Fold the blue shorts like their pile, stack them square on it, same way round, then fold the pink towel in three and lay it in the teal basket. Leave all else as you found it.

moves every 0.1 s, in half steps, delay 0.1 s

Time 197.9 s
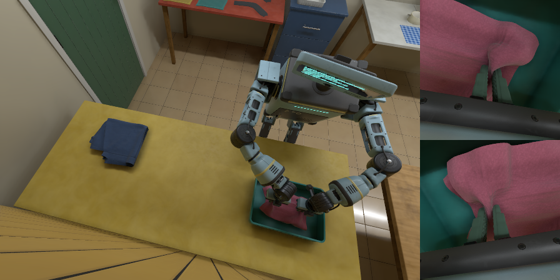C562 R589774305502600499596498473012e541700363 L624773294498600500596502473009e691698328

hold
R496504499 L504504498
hold
R494502501
L506502499
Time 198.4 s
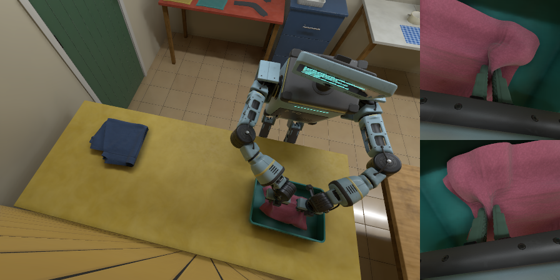C562 R589775305502600499596498473012e541700363 L624773294498600500596502473009e691698328

R494502501
R494504501 L507504498
R494504501500502503510 L507504498500500497510
R493502500500502503504 L507504498500500497506
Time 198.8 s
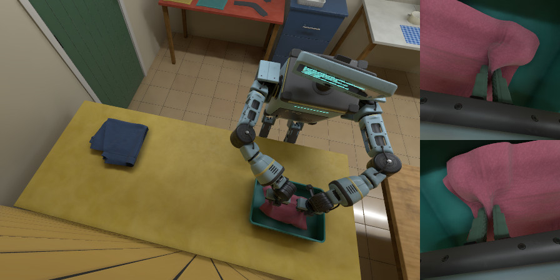C562 R589775305501600499596498473015e541700363 L624774294498600500596502473009e692698328

R492502501
R497498500500500500500 L501498498
L503496500
hold
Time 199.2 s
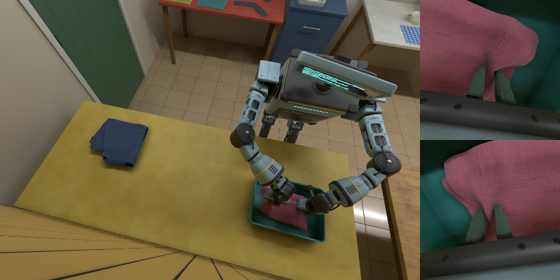C562 R589775305501600499596499473017e541700364 L625773294498600500596502472017e692698328

hold
L501500498
hold
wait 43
R496500502500500500503 L504500498500500500503
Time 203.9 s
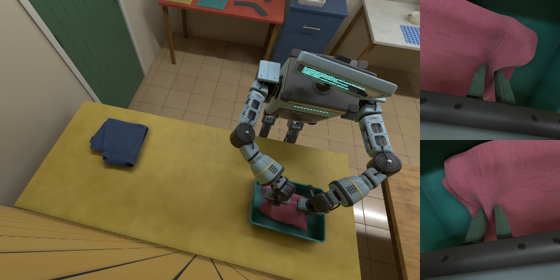C562 R589775305501600499596499473017e541700364 L625773294498600500596502472017e692698328

R496496502 L504496498
R497492500 L503496500
R497496500 L503498500
R497500500502500501504 L504502498498500499504
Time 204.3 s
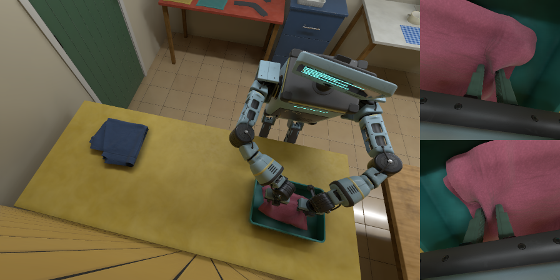C562 R588774306501600499596498473020e540700364 L625773293498600500596502472020e692698328

R497500500 L504504498
R499496502 L503504500
R499498502 L503504500
R499502502500500500504 L503504500500500500504
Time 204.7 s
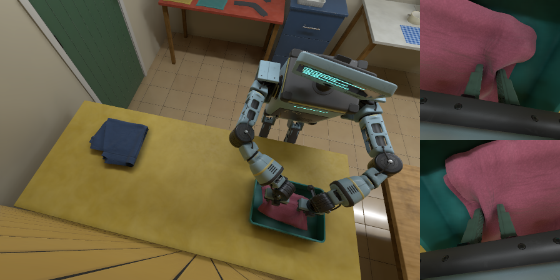C562 R587774306501600499596499473024e540700364 L626774293498600499596501472024e693698328

R497500500 L503498500
L500494500
L500496500
R499502502500500500504 L503502500501500498504
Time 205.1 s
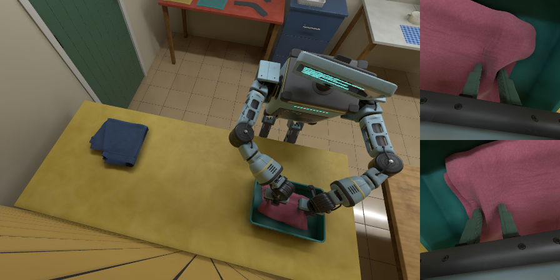C562 R587774306501600499596499473033e539700364 L627773293498600500596501472032e693698328

hold
R497500500 L501504498
hold
R497500500500500500504 L503504500500500500504
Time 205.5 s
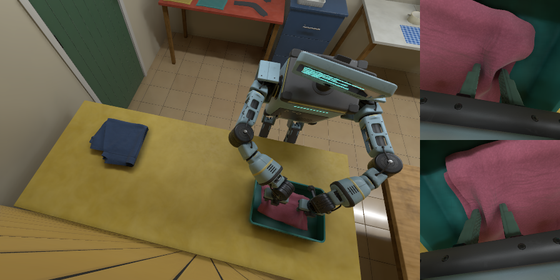C562 R587774306501600499596499473033e539700364 L627774293499600500596501472032e693698328

hold
R497500500 L503502500
L503502500
R497500500500500500504 L503502500500500500504
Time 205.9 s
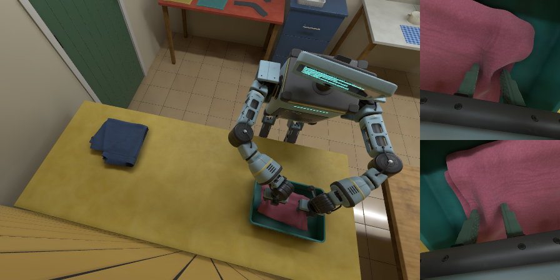C562 R586774306501600499596499473037e539700364 L627774293499600500596501472036e693698328

L503496500
R499498502 L501492498
R499500502 L500496500
R497502500500500500504 L502504501500500500504
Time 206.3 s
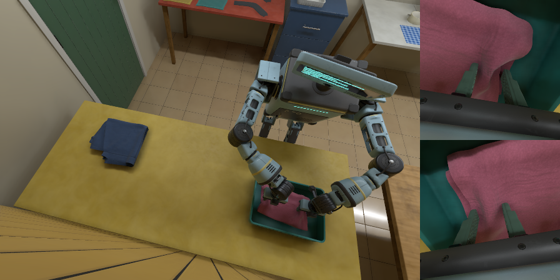C562 R586774307501600499596499473045e538700365 L628774293499600500596501472044e694698328

R497502500 L503506500
R497498500
R497500500 L501504498
R497502500500500500504 L503504500500500500504
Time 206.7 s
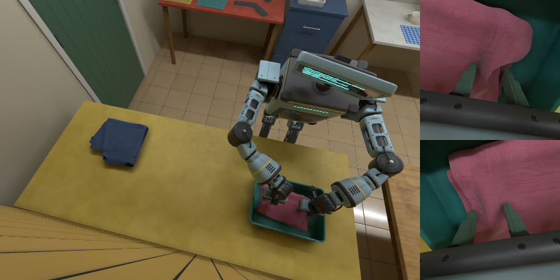C562 R585774307501600499596499473045e538700365 L628775292499600500596501473044e694699328

R499500502 L503504500
R499498502
L503504500
R497502500500500500504 L503504500500500500504
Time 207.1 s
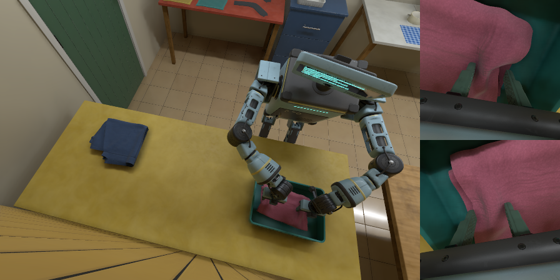C562 R585774307501600499596499473049e537700365 L629775292499600500596501473048e694699328

R497500500
L501502498
R499500502
R499502502500500500504 L503504500500500500504
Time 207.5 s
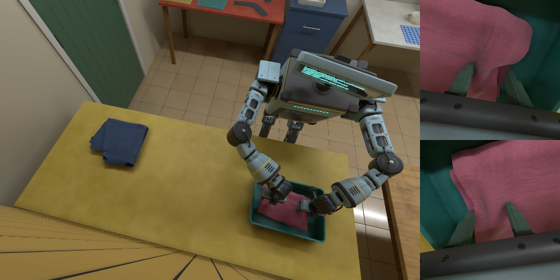C562 R584774307501600499596499473056e537700365 L629776292499600500596501472056e695699328

R497500500
L503502500
hold
R497502500 L503502500
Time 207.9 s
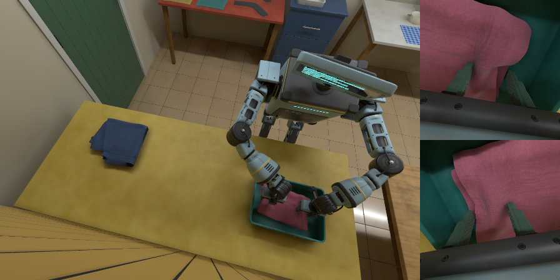C562 R584774307501600499596499473057e537700365 L630776292498600500596501472056e695699328

hold
R500502500 L501502498
hold
hold
R500494500 L500496500
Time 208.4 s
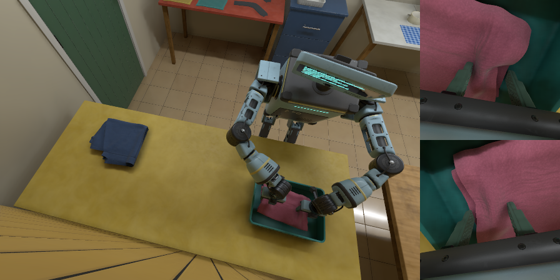C562 R584774307501600499596499473057e537700366 L630776292498600500596502472056e695699328

R500488500 L500490500
R500476500 L500476500
R500466500 L500464500
R499452502 L502450501
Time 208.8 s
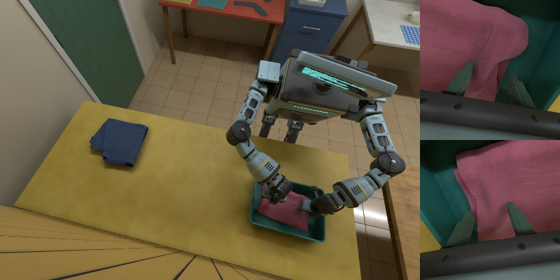C562 R584769307501600499596499473057e536697366 L630771292499600500596501472056e696697328

R500446503 L500442503
R500440503 L502438504501500498500e504462501
R499440504502500501500 L502438504
R500442507502498501500e498464503 L502438507
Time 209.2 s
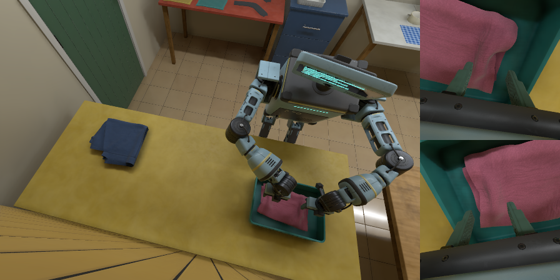C562 R584755308500600500596500473057e534691367 L630756293499600500596501472056e698689328

R501446508502496501540e495466506 L506442509501502498540
R499446512503494500540e496470505 L508444513502504497540
R499448519504490498540 L510448520504506498540
R495450526504488498539 L514448528506506499536
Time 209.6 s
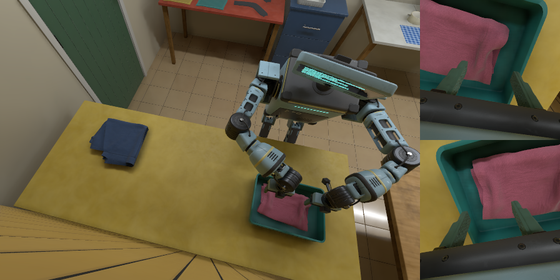C562 R583744311501600501597499478085e533684368 L632745296501600502595500470088e701683329

R495454534506488499500 L519450534506506499500
R494452538506488499500 L523452539506506499500
R494456542506488499500 L526454542506506499500
R492458544504490498500e486490509 L528456546506506499500e538472513
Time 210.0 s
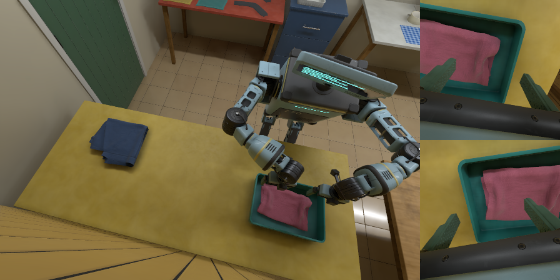C562 R582734319501600505599499487110e528680372 L637734304501600505594501465109e708678330

R493462547504490498500e476478522 L528460546504506501500e521480508
R494470542503492500500 L525468541503506500500e532482511
R495478534503494500500 L522480534503504500500e527486510
R496486522503494500500 L515486523503502500500
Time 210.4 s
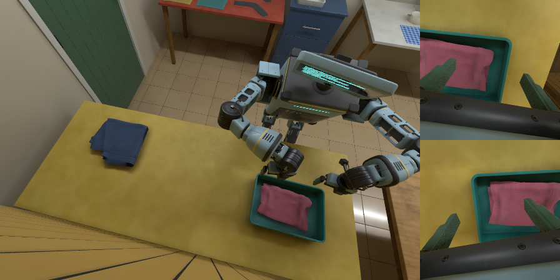C562 R581727328502600507600499493110e523677376 L643727314502600507592501461109e715673333

R498490513 L508490513
hold
R499500502
L500500500
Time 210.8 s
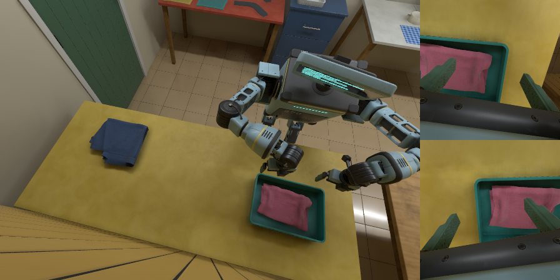C562 R580726330502600508600499495110e522676377 L644726315502600508592501461109e717673333

R500500500
hold
hold
hold
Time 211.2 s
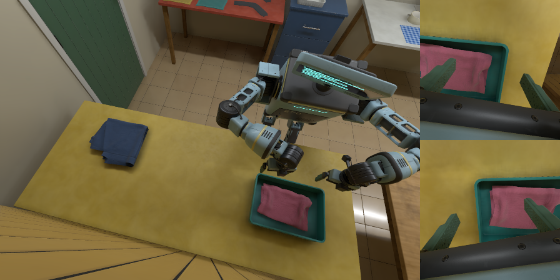C562 R580725330502600508600499495110e522676377 L644726315502600508592501461109e717672333

hold
hold
hold
hold
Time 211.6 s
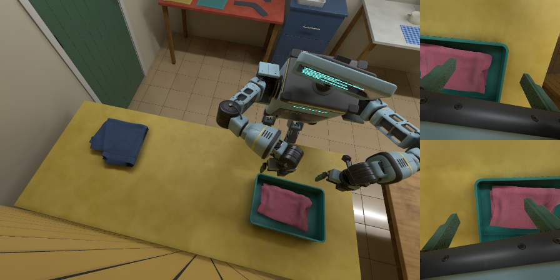C562 R580725330502600508600499495110e522676377 L644726315502600508592501461109e717672333

done
